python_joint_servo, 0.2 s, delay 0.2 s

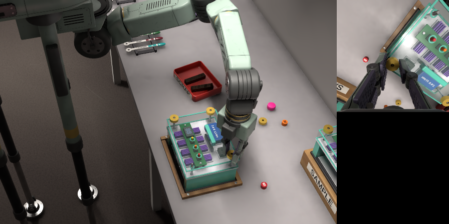R joints 12 110 89 91 70 91 -140, 501 -461 129, 0 0 -100, -61 80 0, 23. Torso joints 617. Base. Camera 110 -1181 1135, 20 66 -73, 96 -28 0
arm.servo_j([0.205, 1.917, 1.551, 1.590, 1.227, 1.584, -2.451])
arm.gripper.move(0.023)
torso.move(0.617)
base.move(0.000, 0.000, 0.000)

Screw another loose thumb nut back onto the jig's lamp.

arm.servo_j([0.207, 1.858, 1.497, 1.592, 1.284, 1.635, -1.702])
arm.gripper.move(0.014)
